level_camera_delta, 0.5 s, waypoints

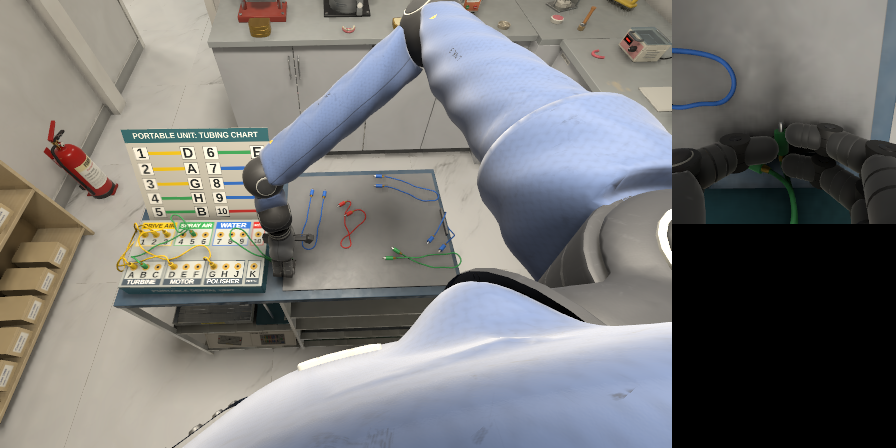R -145 882 407, 0 100 -1, -6 -1 -100, 4, tips 0 -17 159, 15 10 161, -15 9 160. Base. Head -25 58. Camera 900, 0 85 52, 100 0 0

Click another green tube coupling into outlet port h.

R500467500500500500496t500508496i500493497m500493497 B500500500 E501500
